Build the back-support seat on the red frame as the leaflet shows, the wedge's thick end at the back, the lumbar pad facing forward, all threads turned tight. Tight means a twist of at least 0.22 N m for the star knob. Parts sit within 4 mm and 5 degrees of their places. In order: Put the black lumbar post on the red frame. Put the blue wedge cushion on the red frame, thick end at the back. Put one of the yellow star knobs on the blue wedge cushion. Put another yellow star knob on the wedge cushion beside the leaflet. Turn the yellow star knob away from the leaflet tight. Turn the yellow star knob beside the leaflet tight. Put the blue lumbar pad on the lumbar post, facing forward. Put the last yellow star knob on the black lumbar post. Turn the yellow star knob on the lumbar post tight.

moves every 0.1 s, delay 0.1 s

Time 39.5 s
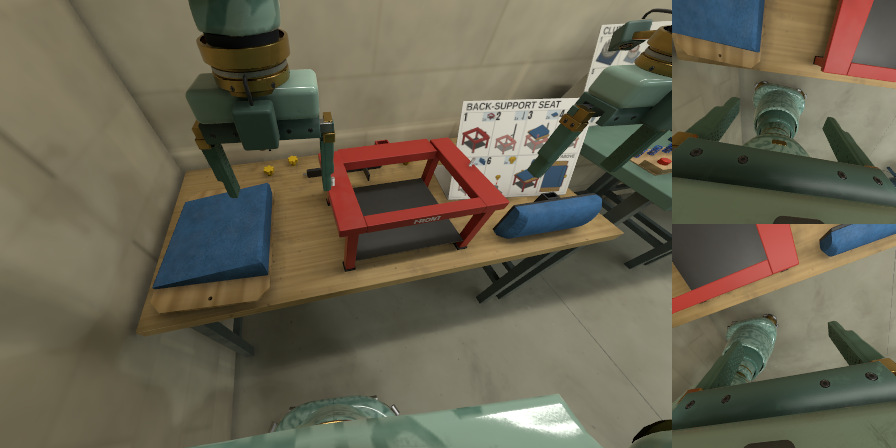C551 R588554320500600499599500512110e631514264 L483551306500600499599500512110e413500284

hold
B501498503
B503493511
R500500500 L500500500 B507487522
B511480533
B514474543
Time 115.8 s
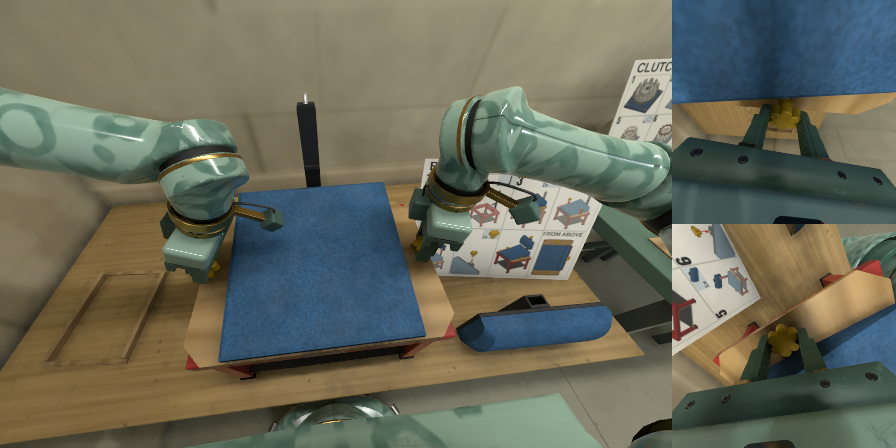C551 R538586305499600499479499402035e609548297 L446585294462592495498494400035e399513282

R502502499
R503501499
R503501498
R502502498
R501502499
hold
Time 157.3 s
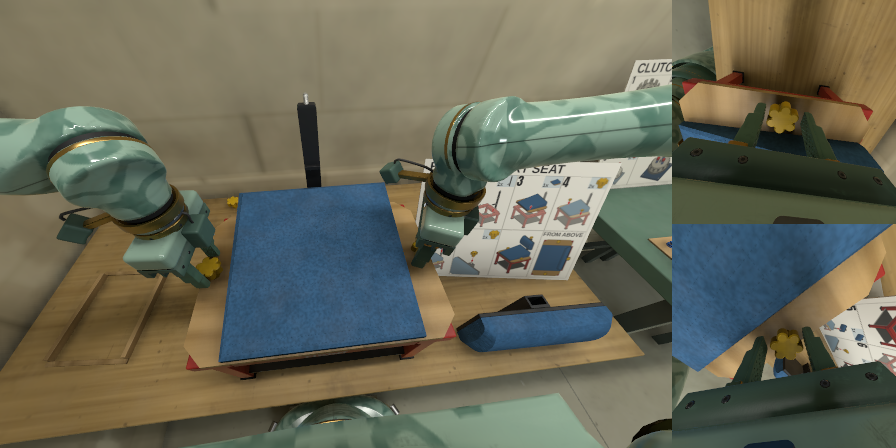C551 R537588304500600500512500599048e609524297 L447587294500600500475500597047e381516267

R500500500500447500500 L500500500499448500500
R500499499500448500500 L500500500500448500500
R501499499500448499500 L500499499500447500500e499504500
R500500500500448499500 L500499499499447500500
R500500500499448500500 L500499500500448500500
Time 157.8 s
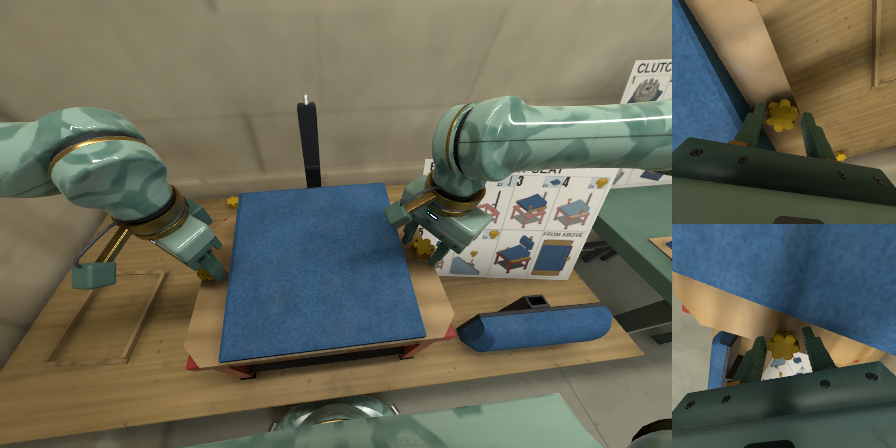C551 R537588304500600500422500563048e610531297 L447586294501600500405501530047e381519267

R500500500500447500500 L500500500500448500500
R500500499500447500500 L500500499499448500500
R500500499500448500500 L500500499500447500500e498505500
R500500500500448500500 L500500500500448500500
R500500500500447499500 L500500500500447499500
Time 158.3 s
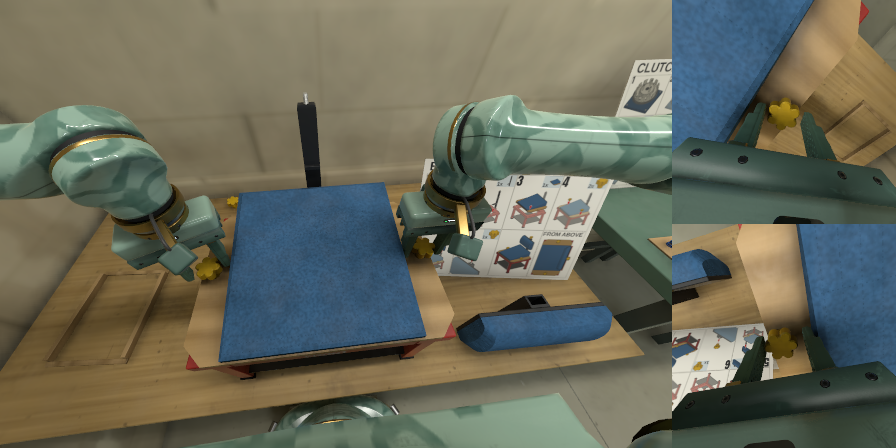C551 R538588304500600499405500468048e610539297 L447587295500600500424500435047e380523267

R499500500500448499500 L500500500500448499500
R499499500500448500500 L500500499499447500500e499506501
R500500499500458500500 L500500499499458500500
R501500499500479500500 L500499499500479500500
L500499499
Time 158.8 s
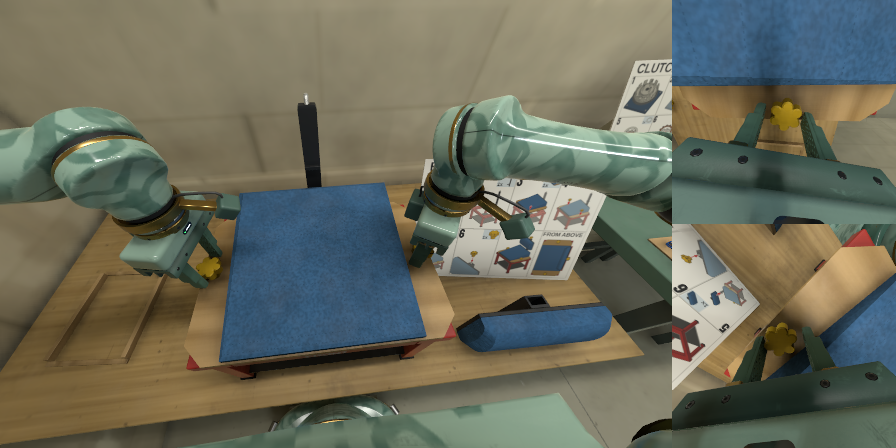C551 R537588304500600500464500407048e609544298 L447587295501600500501500400047e379527267

R500499500500500500500
R500500500500500500460 L500500500500501500483
R500500500500500500460
R499500497499500500461
hold
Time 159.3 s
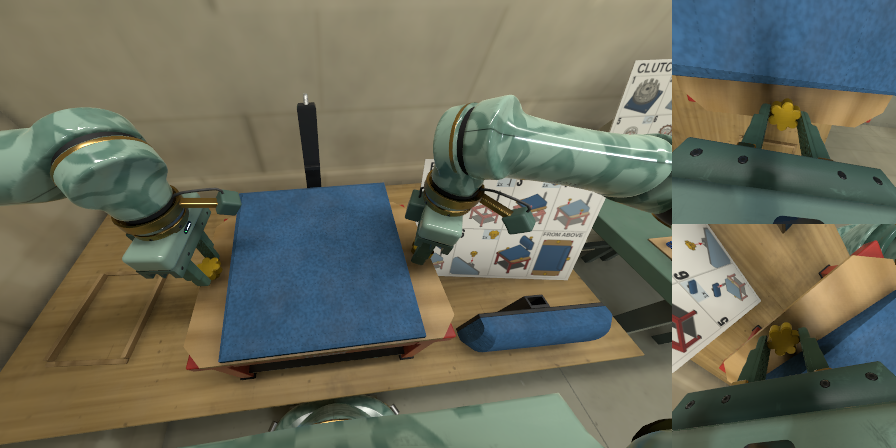C551 R537588305500600500466500406039e609544298 L447587294500600499502499400036e379527267

R499500497499510500500 L500499501501510500500
R499500497500529500500 L500499501501531500492
R499500497500544501500e501492500 L500499501501546500500
R499500496500549501500 L500499501501552500500
R498500496500549501500 L500499500501553500500
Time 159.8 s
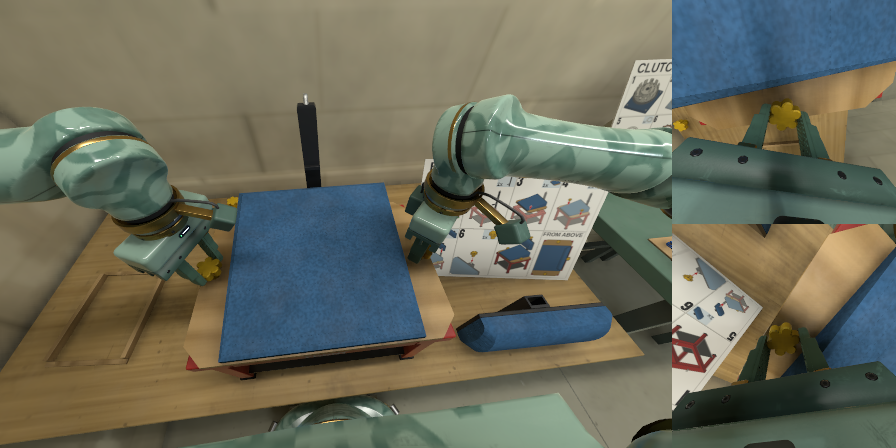C551 R538588305500600500433500425039e609542297 L447587294500600499463499407036e379525267

R498500495500550501500 L500499500501552500500e501489499
R497500495500550501500 L499499500502552500500
R497500495499549501500 L499499499502552499500
R496500494499550501500 L499499499502552499500
R496500494499550502500 L499499499502552499500
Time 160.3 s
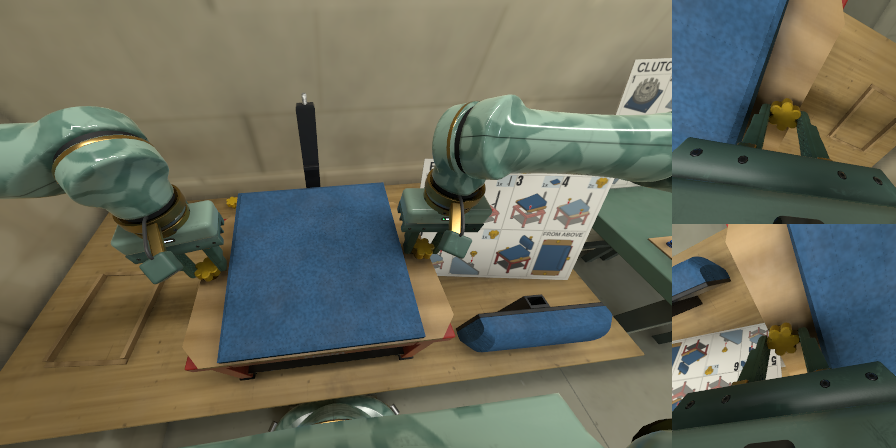C551 R538588305501600500400501509039e609535297 L447587294500600499402500481035e380521267

R495500495500550502500 L498499499502552499500
R494500495500550502500e500494500 L498499499501553499500e500491497
R494499495500549502500e498492500 L497499499501552499500
R493499496500550502500e498488500 L497499499501552499500
R493499496501550503500e499487498 L497499499501552499500
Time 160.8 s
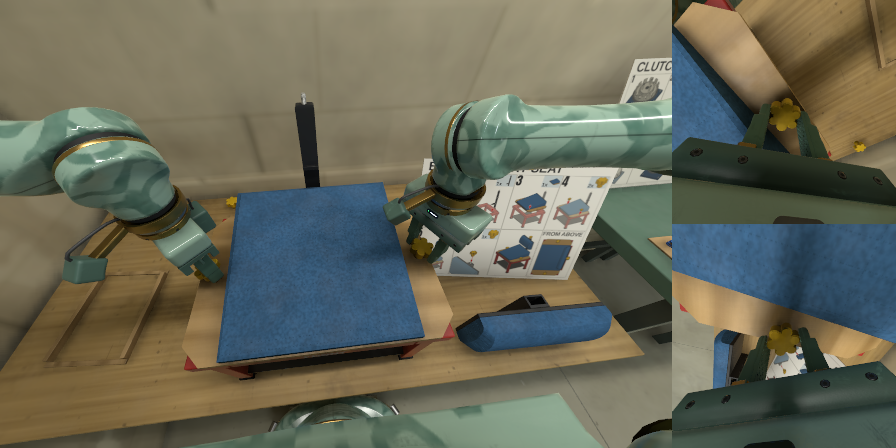C551 R538588304502600499456501590039e609527297 L447587294500600499438500579035e381516267

R492499497501550503500 L496499500501552499500
R492499498501550502500 L496499500501553500500
R492499498501550502500 L496499501501552500500
R492499499501550502500 L496499501501552500500
R492499499501549502500 L496499501501552500500
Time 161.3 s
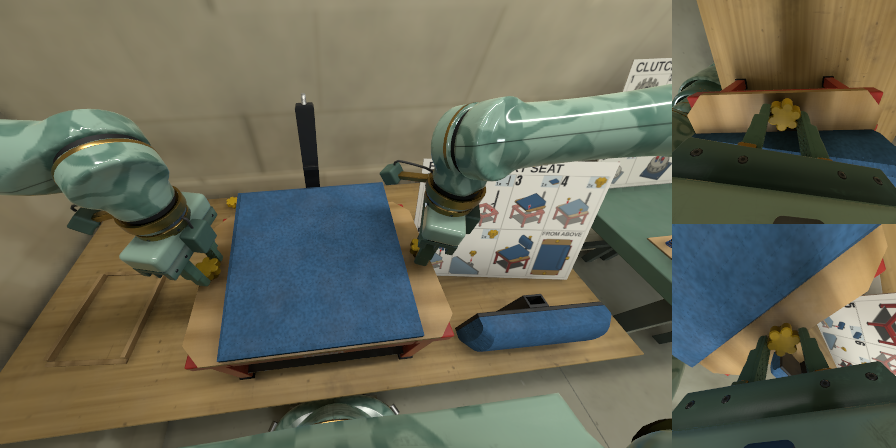C551 R538588304501600499547500588039e608520296 L447587294500600499533501594035e381514267

R493499500501550502500 L496499502501552500500
R493499501501550501500 L496499502502552500500e503491498
R493499501502550501500 L496499503502552500500
R494499501502550501500 L497499503502552499500
R494499501501541501500 L497499503502543499500
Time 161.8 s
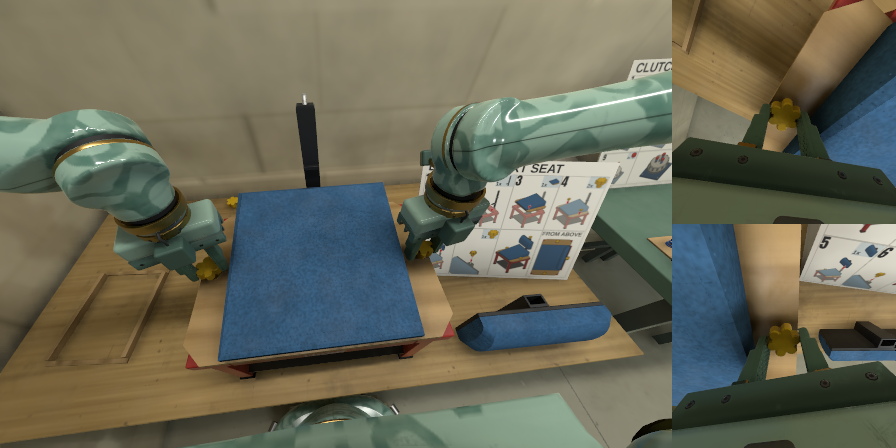C551 R538589304501600499597500524039e607515296 L447587294500600499594500534035e383511267

R495499501501520501500 L498499503502522499500
L498499503
hold
hold
R499500500500500500500
hold
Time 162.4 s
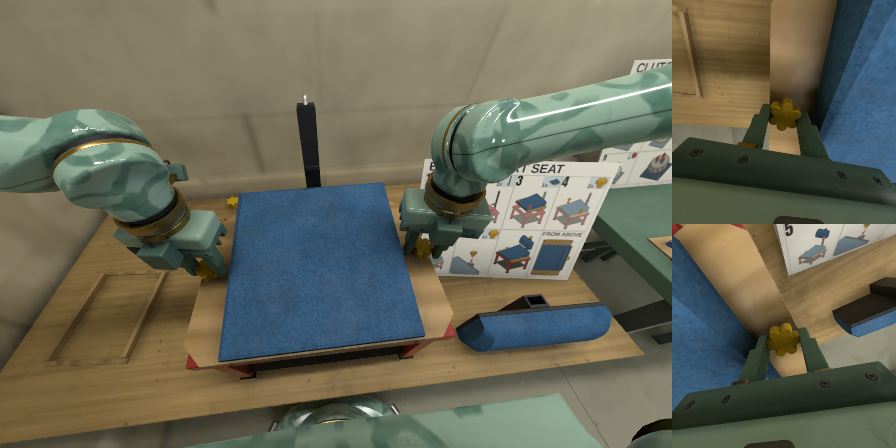C551 R538589304501600499599499487039e606512295 L447587294500600499600500496035e383510267

hold
hold
R499500500500500500518
hold
hold
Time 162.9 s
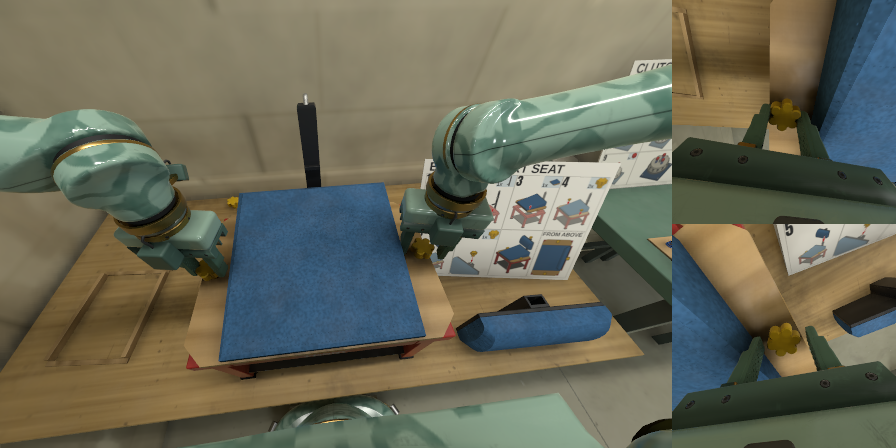C551 R538589304500600499599499488056e607512295 L447587294500600499600500496035e383510267

hold
hold
R499500500
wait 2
R497499502501479500496
R496499503501457500500
R497499501500448500500
R499500500499448499500
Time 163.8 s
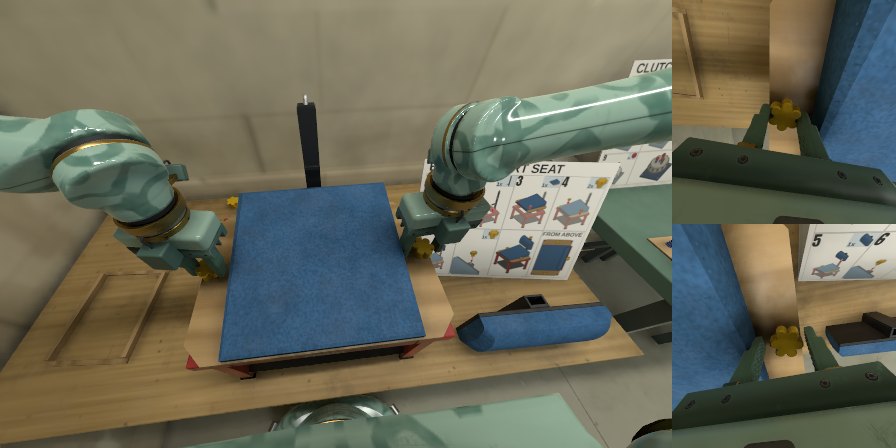C551 R538588305500600500592500538052e608516296 L447587294501600499600499495035e383510266

R500500500499448499500
R500499501500448500500
R500499501500449500500
R500500501500448499500 L498499503501500500500
R500500501500448499500
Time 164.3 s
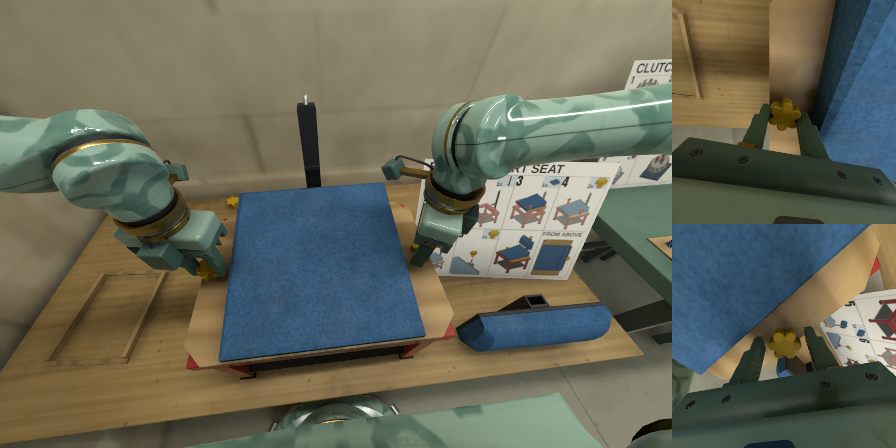C551 R538588305500600500517500598052e609523297 L447587294501600499600499495035e383510267

R499500500500449500500
R499500500500448500500
R500500500500448499500
R500500500500449499500
R499500500500448500500
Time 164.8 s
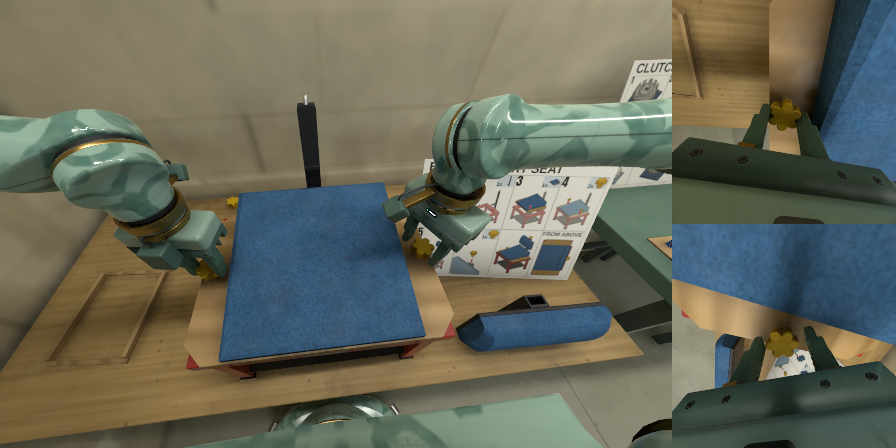C551 R538588305500600500427500569052e610530297 L447587294501600499600499495035e383510267

R499500500500448500500
R500500500500449499500
R500500500500449499500
R499500501500448500500
R499500501499448500500
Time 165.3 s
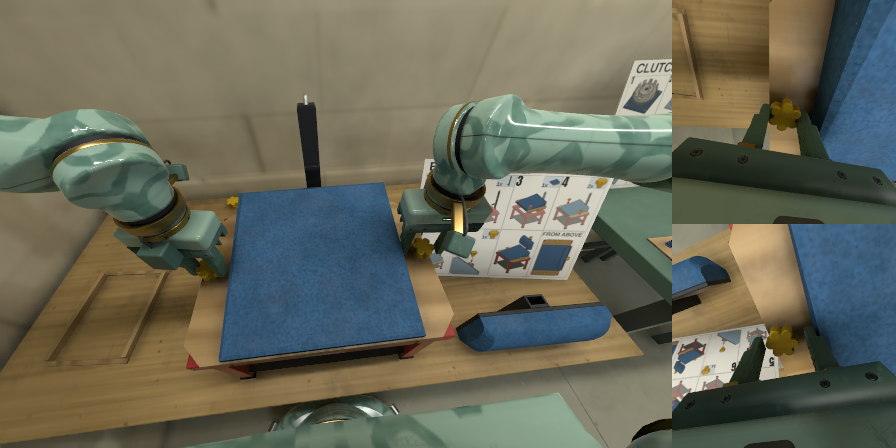C551 R538588305500600500401500486052e610535297 L447587294501600499600499495035e383510267

R499500500500449499500
R499500500500448499500
R500500500500448500500
R500500500500449500500
R500500500500452499500
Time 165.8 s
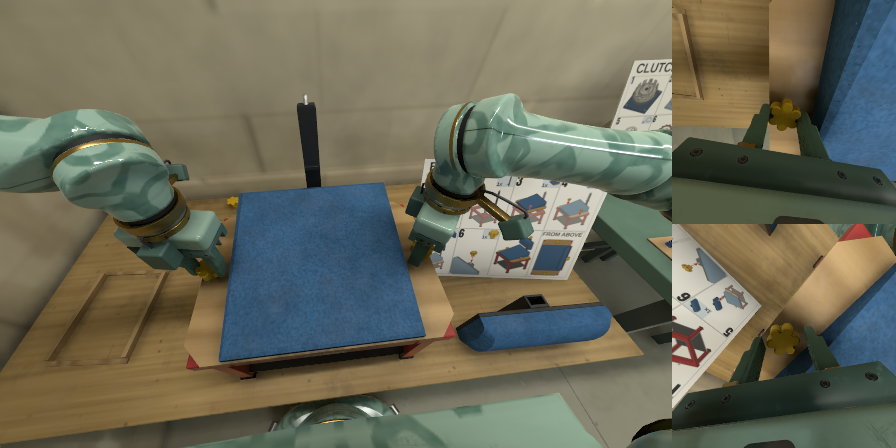C551 R538588305500600500467500406052e609544298 L447587294501600499600499495035e383510267

R499500500500470499500
hold
R499500500500499500500
hold
R500500501500500500492
R501500500
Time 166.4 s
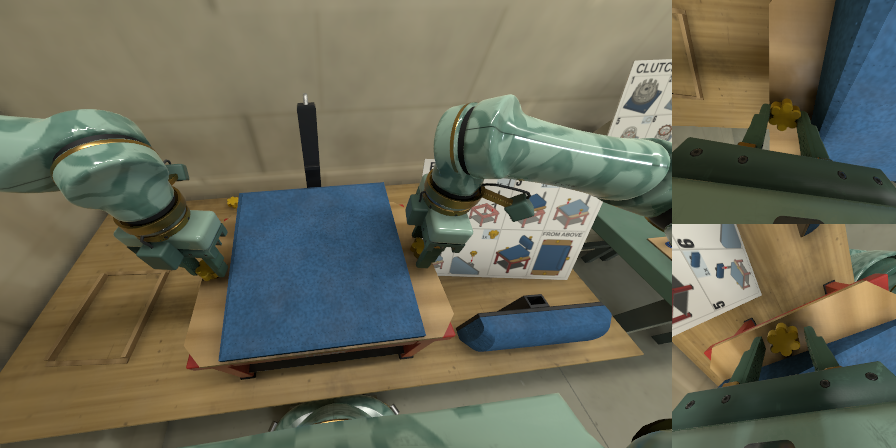C551 R538588305500600500493500400052e609546298 L447587294501600499600499495035e383510267

R502500499
hold
hold
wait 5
R499500502
hold
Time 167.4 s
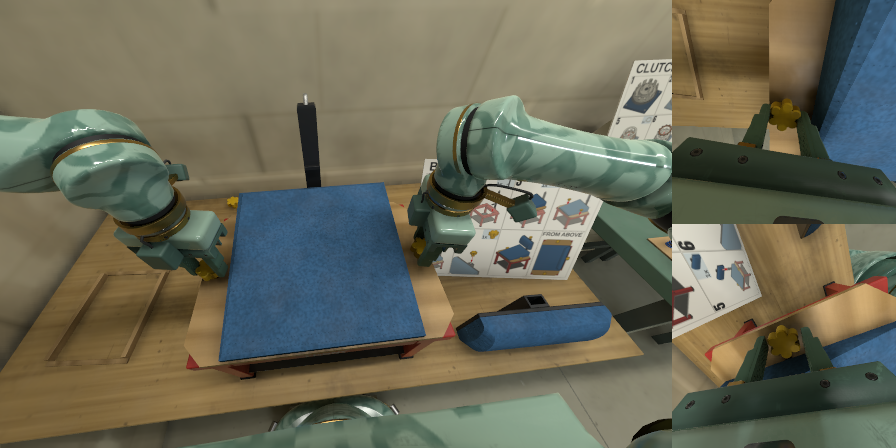C551 R538588305500600500493500400044e609546297 L447587294501600499600499495035e383510267

hold
R499500500
hold
R499500500499500500494
hold
R499499501500500500494
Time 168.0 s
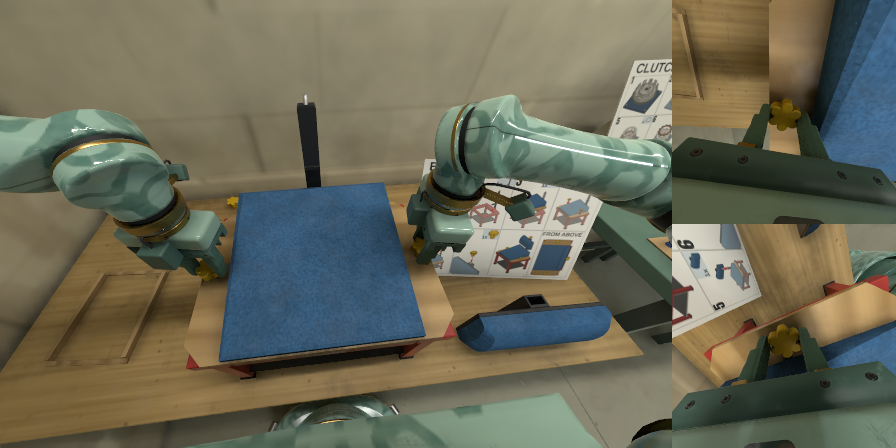C551 R538588305500600499493499400039e609546297 L447587294501600499600499495035e383510267

hold
R500499502501500500494
R500499501
hold
hold
R500499501500500500500
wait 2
R499499501500504500500
R499499500500510500500
R499499500500514500500
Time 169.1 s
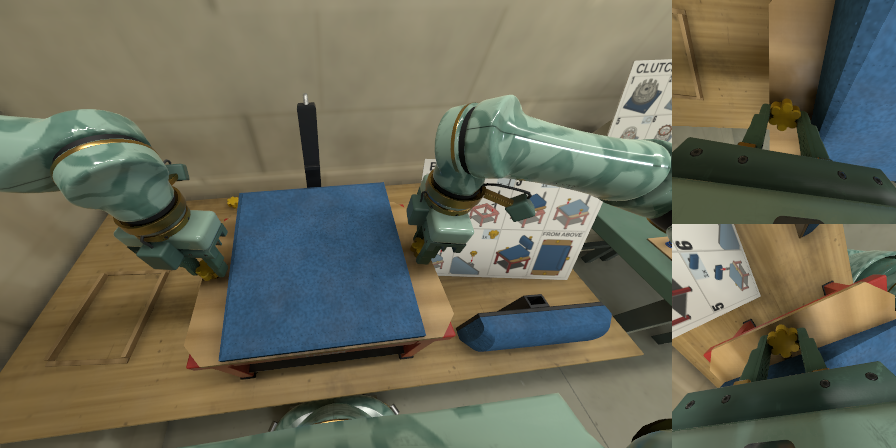C551 R538588305500600499489499401036e609546298 L447587294501600499600499495035e383510267

R499499500500515500500
R499499500500515500500
R499499500500516500500
R499499500500515500500
R499499500500515500500
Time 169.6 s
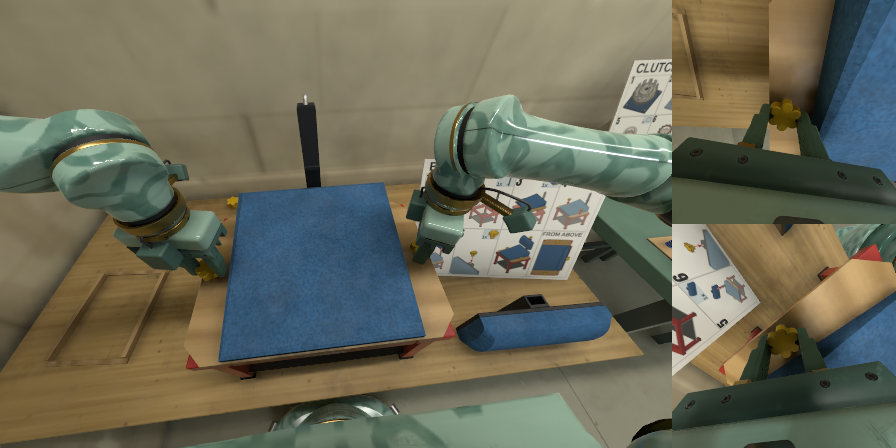C551 R538588305500600499460499408036e609543297 L447587294501600499600499495035e383510267

R499499500500515500500
R499499500500515500500
R499499500500515500500
R499499500501515500500
R499499500501515500500
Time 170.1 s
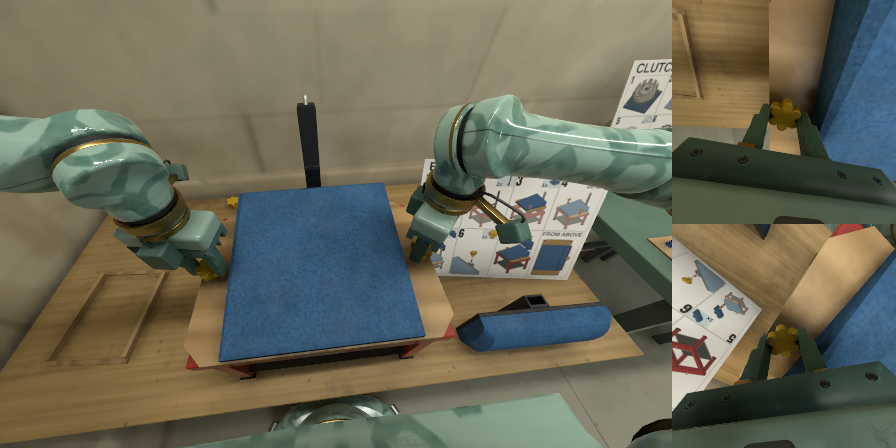C551 R538588305500600499438499421036e610541297 L447587294501600499600499495035e383510267

R500499500501515500500
R500499500501515500500
R500499500501515500500
R499499501501515500500
R499499501501515500500
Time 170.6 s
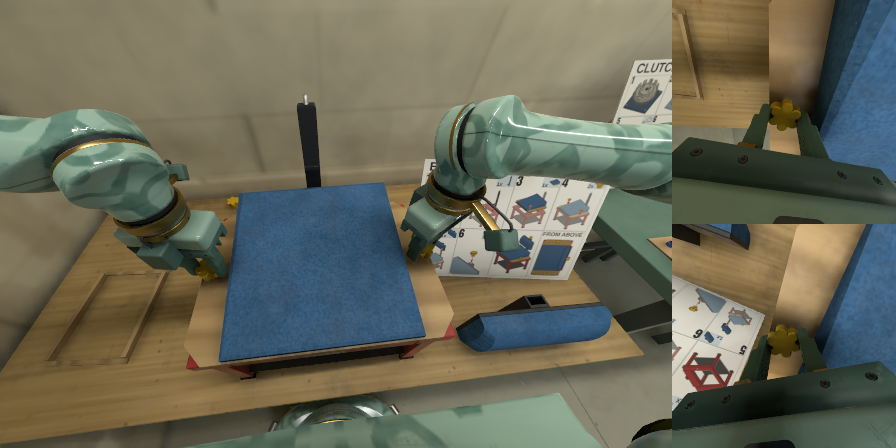C551 R538588305500600499416499445036e610539297 L447587294501600499600499495035e383510267

R499499501501511500500
R499499501501505500500
hold
hold
R499499501501509500500
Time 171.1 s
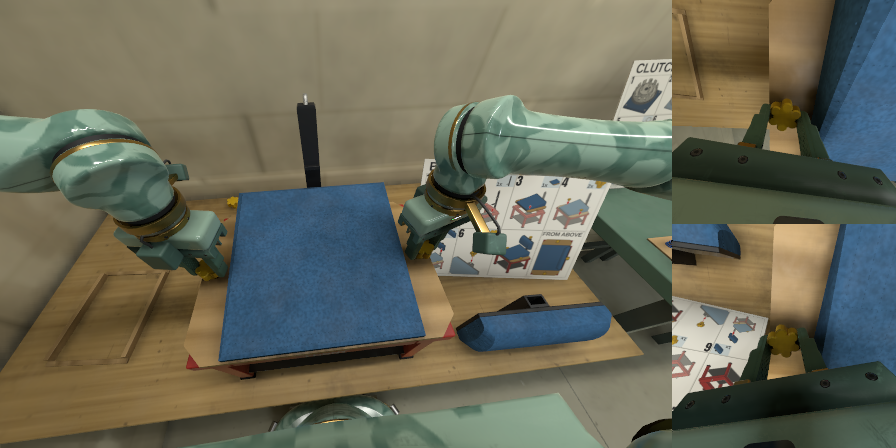C551 R538588305500600499410499456036e610538297 L447587294501600499600499495035e383510267

R500499501501524500500
R500499501501535500500
R500499501501538500500
R500499500501538500500
R500499500501538500500
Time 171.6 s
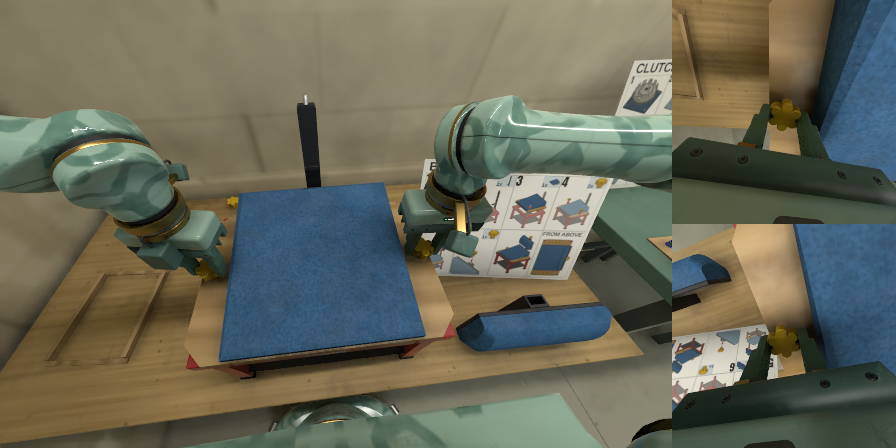C551 R538588305499600499400499509036e611534297 L447587294501600499600499495035e383510267

R499499500501537500500
R499499500501537500500
R499499500501538500500
R499499500501538500500
R499499500501537500500
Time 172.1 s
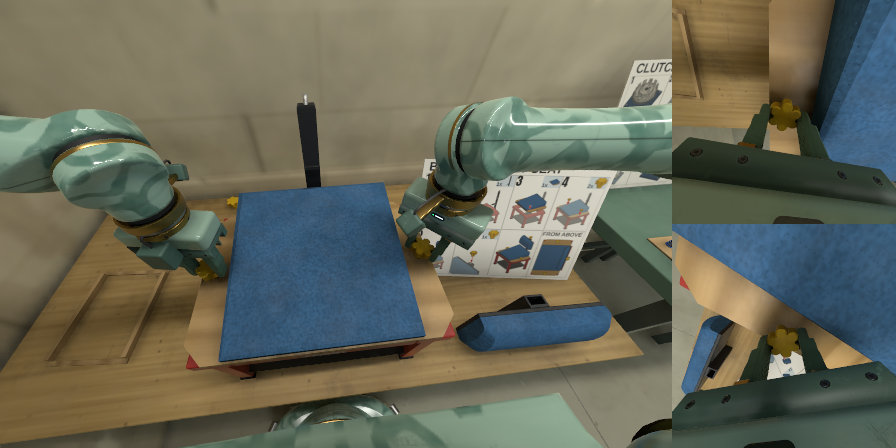C551 R538589305500600499431500573036e610529296 L447587294501600499600499495035e383510267

R499499500501538500500
R500499500501538500500
R500499500501538500500
R500499500501537500500
R499499500501538500500
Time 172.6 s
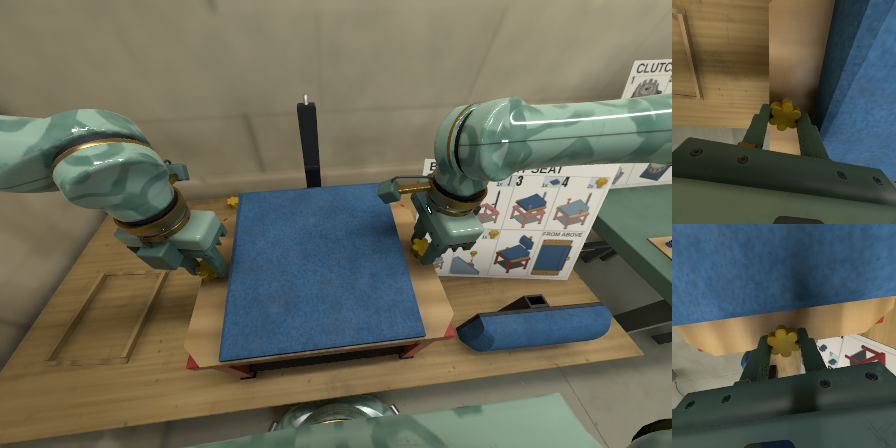C551 R539589305500600499497501600036e610524296 L447587294501600499600499495035e383510267

R499499500501538500500
R499499500501538500500
R499499500501537500500
R499499501502538500500
R499499501502538500500
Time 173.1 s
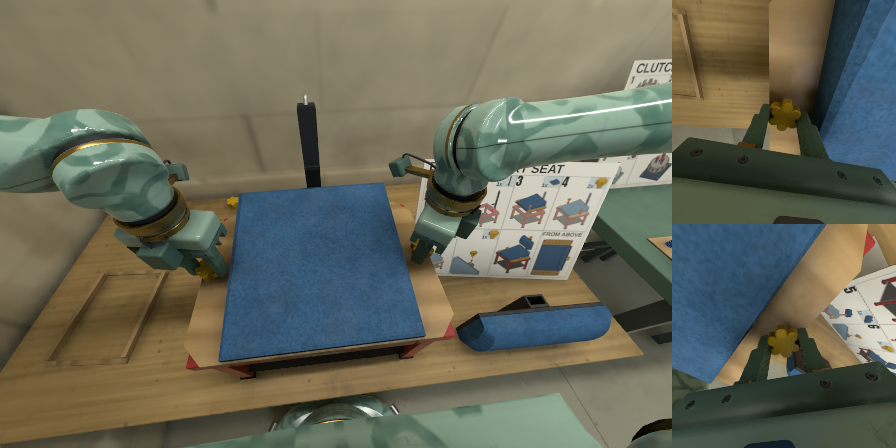C551 R538589304500600499564501577036e609519296 L447587294501600499600499495035e383510267

R499499501501538500500
R499498501501537500500
R499498501501537500500
R499498500501538500500
R499498500501538500500
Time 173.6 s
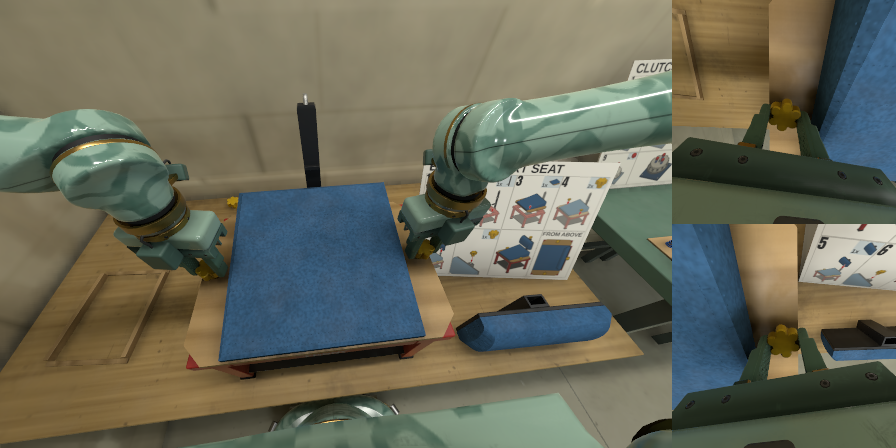C551 R538589304500600499599500515036e607514295 L447587294501600499600499495035e383510267

R499498500501537500500
R499498500501537500500
R499498500501538500500
R499498500501538500500
R499498500500529500500
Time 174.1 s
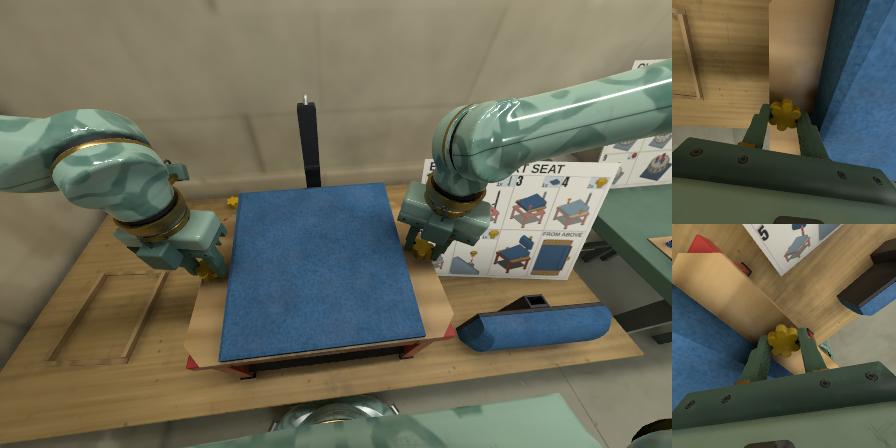C551 R538589304500600499584499445036e605508294 L447587294501600499600499495035e383510267

R499498500500514500500
hold
hold
R499500500500500500519
hold
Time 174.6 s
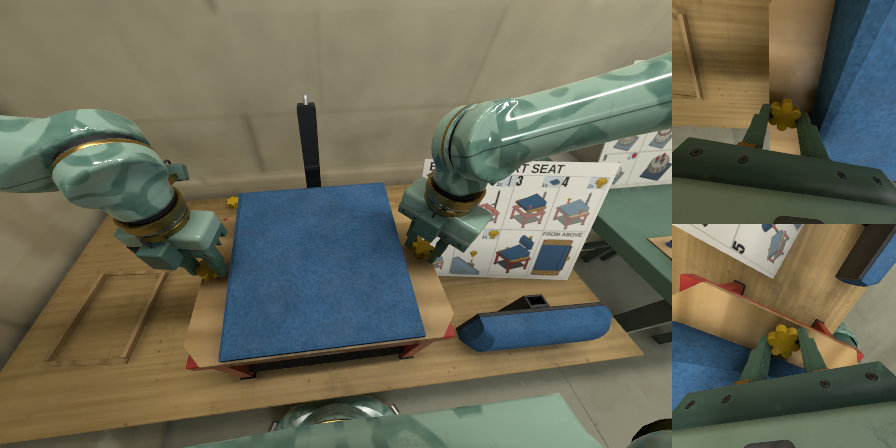C551 R538589304500600499572499430036e605507294 L447587294501600499600499495035e383510267

hold
hold
hold
R500499500500487500500
R500500500500463500500
R500500501500447499500
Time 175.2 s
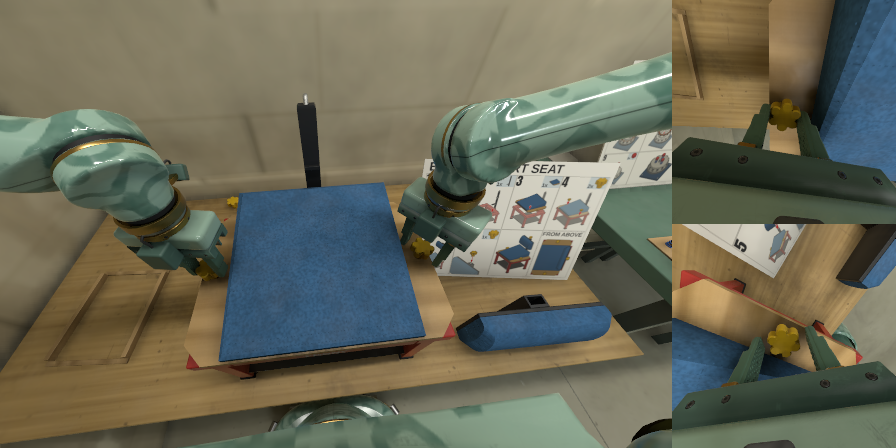C551 R538589304500600499582499442055e606509294 L447587294501600499600499495035e383510267

R500500501500441499500
R499500499499441499500
R499500500500442499500
R499500500500442500500
R499501500500442499500
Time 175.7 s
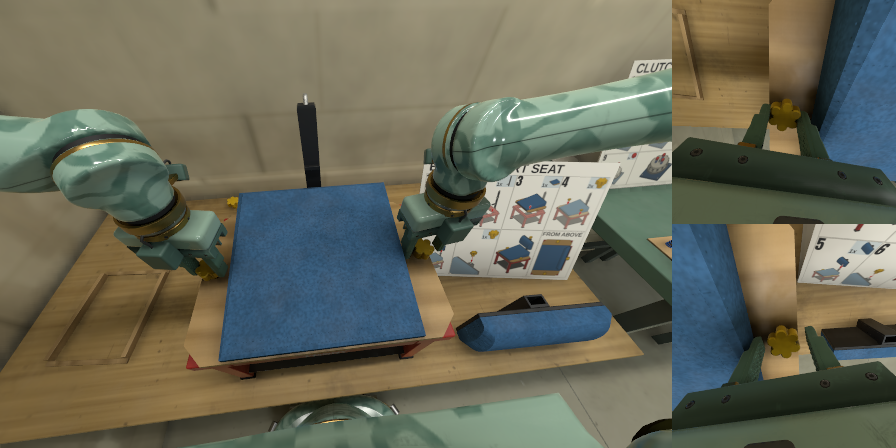C551 R538589305501600500593499537055e608515295 L447587294501600499600499495035e383510267

R500500501500441499500
R499500501499441499500
R499500500500441499500
R500500500500442500500
R500500500500441500500
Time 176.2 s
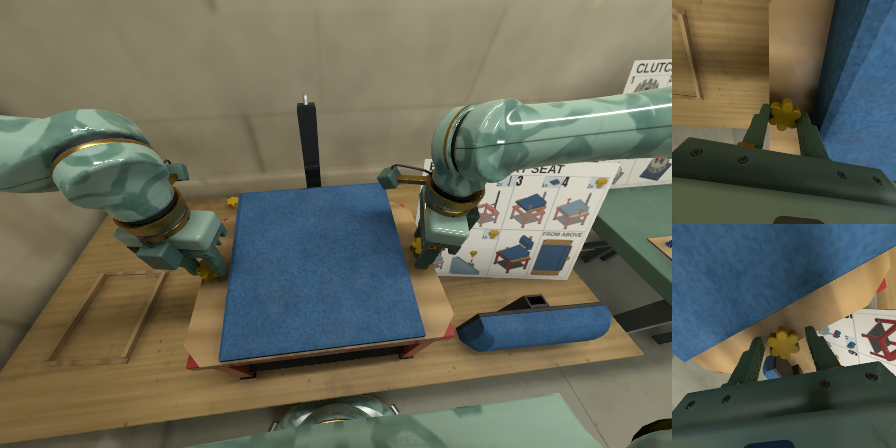C551 R538589305500600501495500600055e610525296 L447587294501600499600499495035e383510267

R499500501500442499500
R499500500500455499500
R500500500500479500500
R500500500500495500500
hold
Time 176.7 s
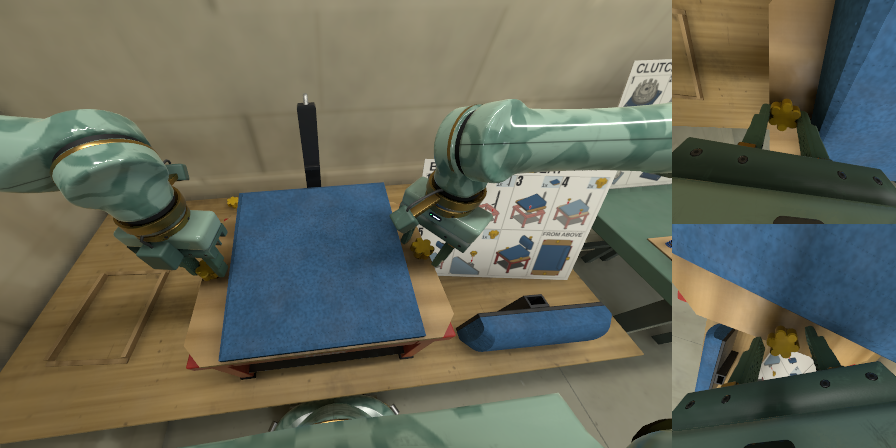C551 R538589305499600500428499570055e611530296 L447587294501600499600499495035e383510267

hold
hold
R500499500500501500494
hold
R499500500500500500500
hold
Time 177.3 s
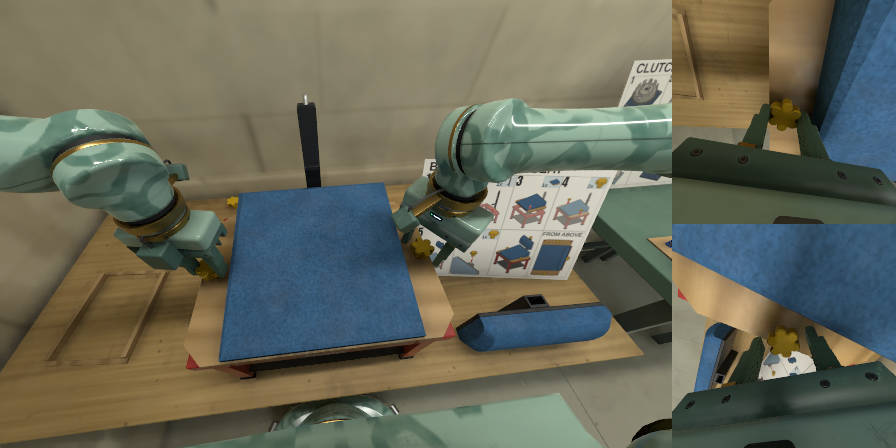C551 R538589305500600500429499570055e611530296 L447587294501600499600499495035e383510267

hold
hold
R500500500500500500494
hold
R499500500500500500494
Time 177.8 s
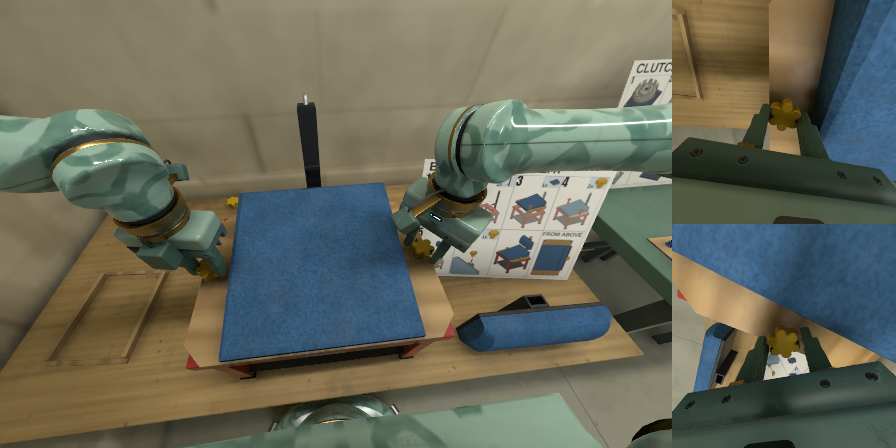C551 R538589305499600500428499570043e611530296 L447587294501600499600499495035e383510267

hold
R499499500500500500494
hold
R499499501500500500494
hold
hold
R500499500
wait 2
R500499500500509500500
R499499500500525500500
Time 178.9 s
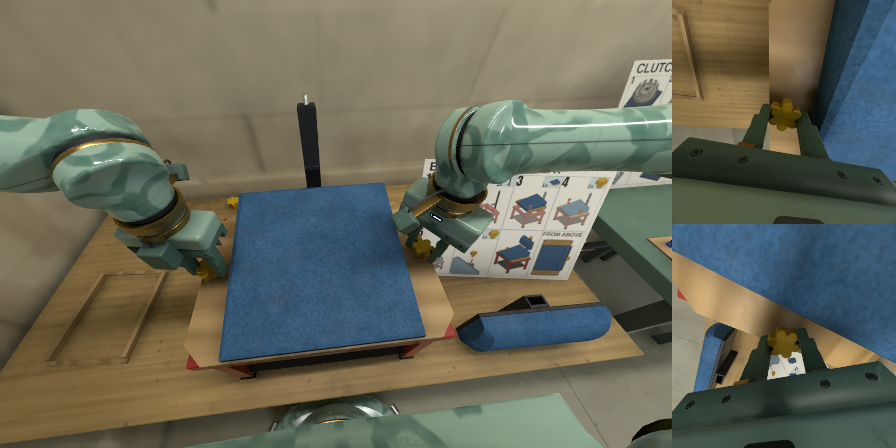C551 R538589305499600500430499571036e611529296 L447587294501600499600499495035e383510267

R499499501500536500500
R499499501500539500500
R499500500500493500500
hold
hold
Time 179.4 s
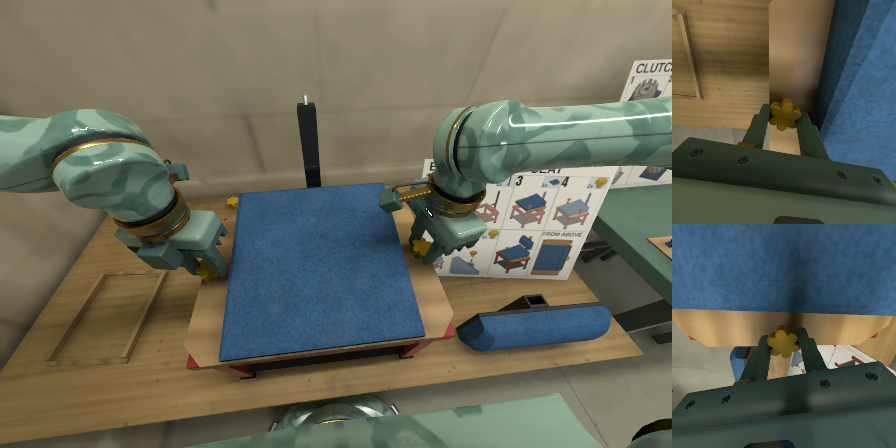C551 R538589305500600500451500587036e610528296 L447587294501600499600499495035e383510267

hold
hold
R499500500500500500519
hold
hold
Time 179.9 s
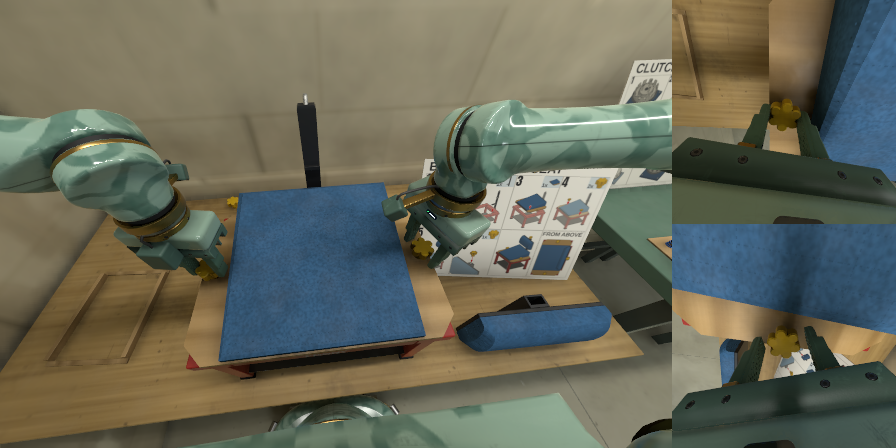C551 R538589305500600500449500586055e610528297 L447587294501600499600499495035e383510267

hold
hold
R500499500500499500500
R500499501500498500500
hold
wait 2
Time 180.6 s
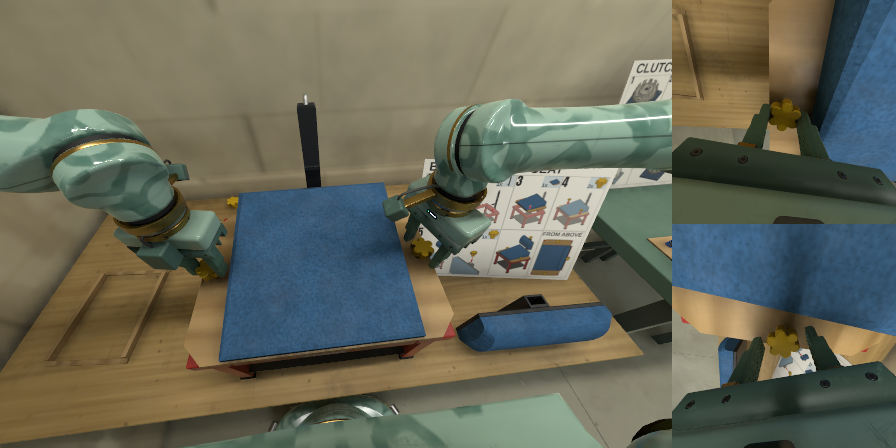C551 R538589305500600500448500585055e610528296 L447587294501600499600499495035e383510267

hold
R499500500
hold
hold
R500500500500500500494
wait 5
R499500500500500500494
hold
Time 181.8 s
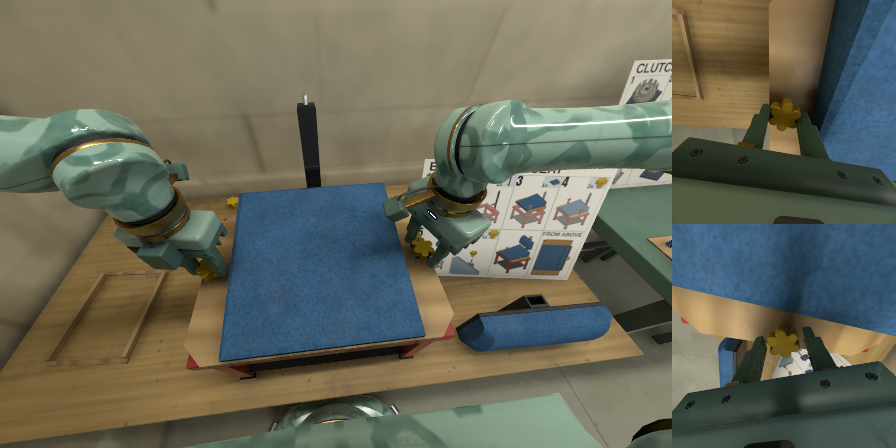C551 R538589305500600500448500585043e610528296 L447587294501600499600499495035e383510267

R499499500500500500494
hold
R499500500500500500494
hold
R500500500500500500494
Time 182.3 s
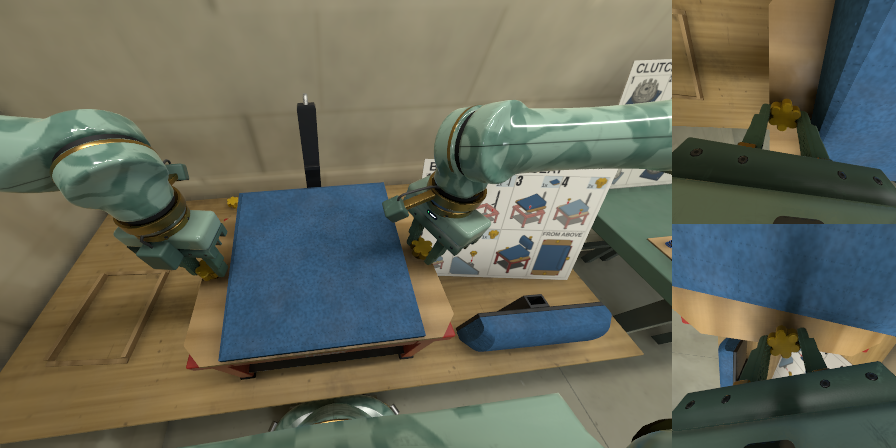C551 R538589305500600500448500585036e610528296 L447587294501600499600499495035e383510267

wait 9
R499500500500502500500
R499500500500507500500
R499500500500511500500
R499500500500510500500
R499500500500507500500
R499500500500498500500
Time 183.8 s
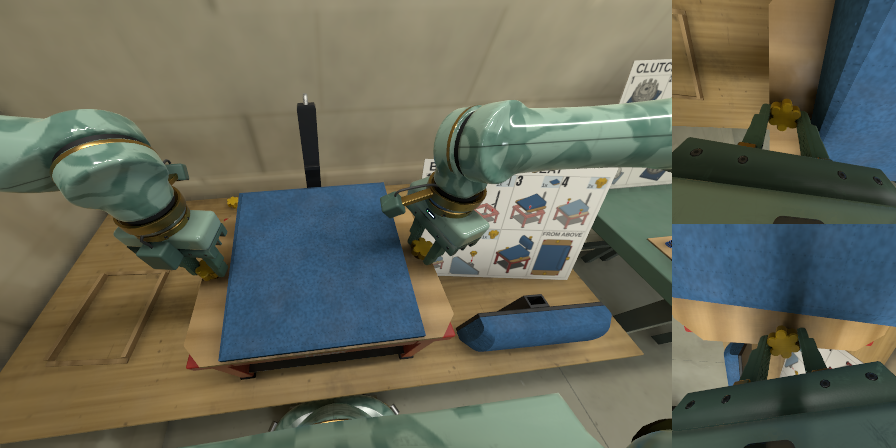C551 R538589305500600500458500591036e610527296 L447587294501600499600499495035e383510267

hold
hold
hold
hold
R500500500500499500519
hold
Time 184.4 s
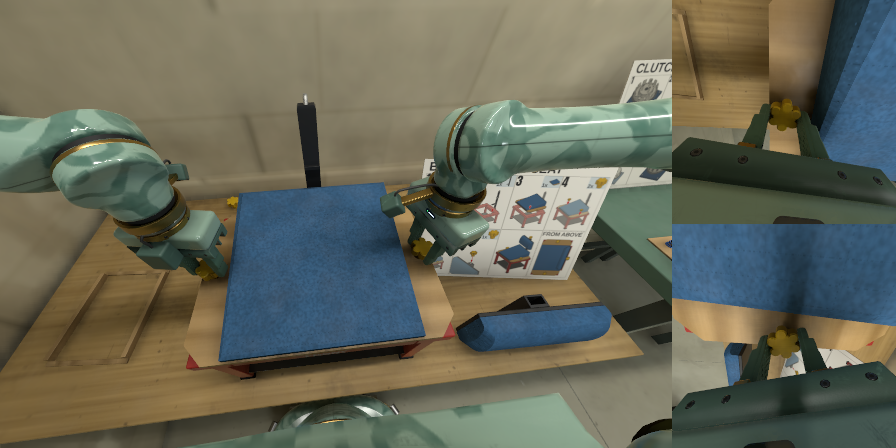C551 R538589305500600500457500590041e610527296 L447587294501600499600499495035e383510267

hold
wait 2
L498499502501501500500
L498499502501503500500
hold
R499499500
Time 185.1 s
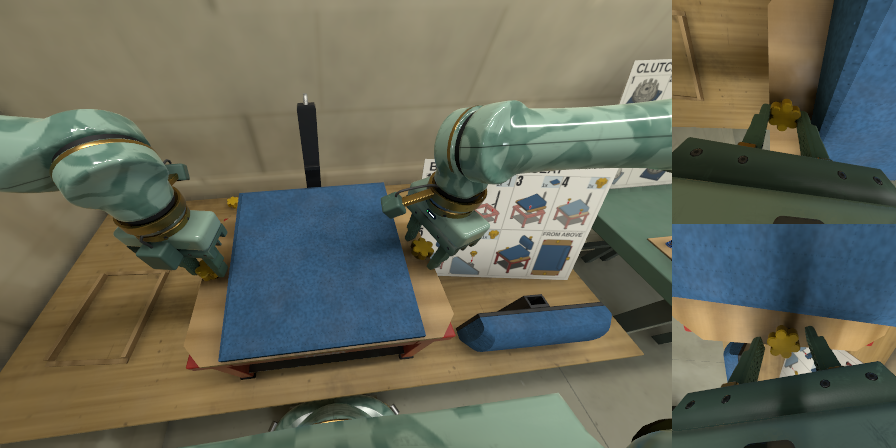C551 R538589305500600500456500590055e610527296 L447587294501600499600499493035e383510266

hold
hold
hold
L499500500500500500500
hold
hold
hold
L500500500
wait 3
L500500500500500500521
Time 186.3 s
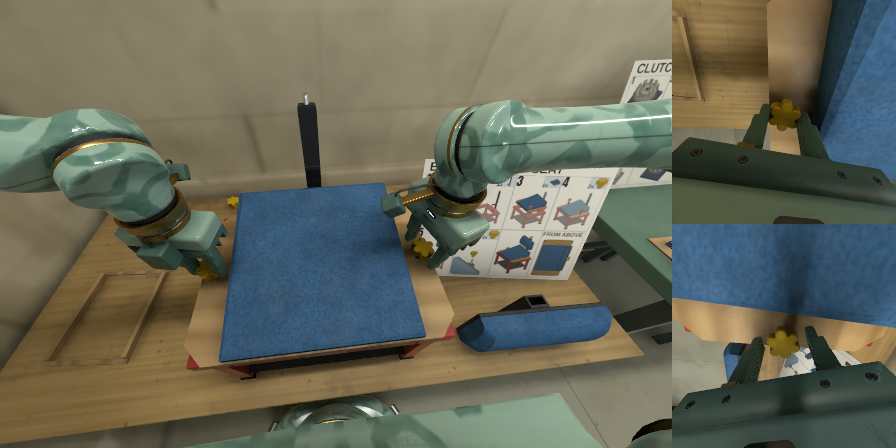C551 R538589305500600500456500590055e610527296 L448587294501600499600499493035e384510267

hold
hold
L500499499
R500499499500500500540 L500498499
R500496499500500500540 L499495501501501500500
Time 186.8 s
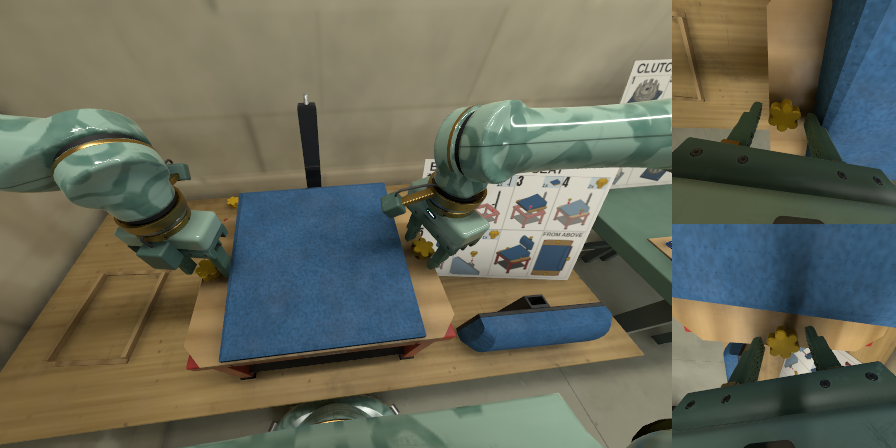C551 R538589304500600500456500590057e611527296 L448587294501600499600499493056e384510266

R500492500500500500540 L498491502
R500486500500500500522 L497484501
R500481499 L495479500500499500500
R500479499 L487476499500497500500
R500480500 L478475499500495500500
